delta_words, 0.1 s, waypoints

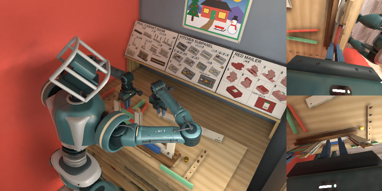R 124 868 985, 16 97 19, 80 -1 -61, 24. L -72 921 1092, 0 100 0, -63 0 -78, 7. Base. Camera 1154, 2 61 80, 100 -3 0

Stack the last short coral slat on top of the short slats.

R away 1 tipaway 0 open 1 L near 1 tipaway 0 close 7 B500500500
